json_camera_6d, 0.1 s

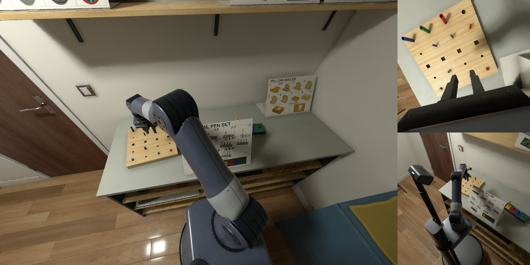R -279 -7 777, -2 54 84, 99 -11 9, 30. Base. Head -9 49. Camera 1598, 0 -65 -76
{"arm": {"position": [-0.279, -0.007, 0.777], "rotation": [-0.141, -0.838, 0.528, 0.990, -0.110, 0.090], "gripper": 0.030}, "base": [0.000, 0.000, 0.000], "head": [-0.164, 0.861]}

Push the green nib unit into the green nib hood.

{"arm": {"position": [-0.323, 0.011, 0.782], "rotation": [-0.150, -0.841, 0.520, 0.989, -0.118, 0.094], "gripper": 0.030}, "base": [0.000, 0.000, 0.000], "head": [-0.163, 0.861]}
